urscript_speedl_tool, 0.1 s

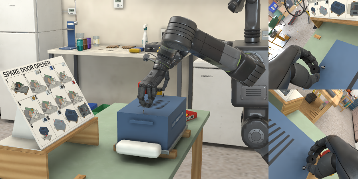R 119 407 1830, 0 100 0, -98 0 21, 18, tips 15 30 124, 24 62 125, 6 64 125, -10 40 59, -21 40 54. L 53 405 1543, 1 100 0, 69 -1 72, 18, tips 15 -31 124, 24 -65 125, 6 -64 125, -10 -41 57, -21 -40 52. Base. Camera 630, 0 22 98, 100 0 0

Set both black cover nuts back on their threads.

speedl(in_tool([-0.009, -0.020, 0.002, 0.00, 0.00, 0.00]), a=5) # right
rq_move(247) # right
set_thumb([0.000, 0.000, 0.000]) # right
set_index([0.000, 0.000, 0.000]) # right
set_middle([0.000, 0.000, 0.000]) # right
set_ring([0.000, 0.000, 0.000]) # right
set_little([0.000, 0.000, 0.000]) # right
speedl(in_tool([0.018, -0.017, -0.007, 0.00, -0.02, 0.10]), a=5) # left
rq_move(247) # left
set_thumb([0.000, 0.000, 0.000]) # left
set_index([0.000, 0.000, 0.000]) # left
set_middle([0.000, 0.000, 0.000]) # left
set_ring([0.000, 0.000, 0.000]) # left
set_little([0.000, 0.000, 0.000]) # left
set_base([0.000, 0.000, 0.00])
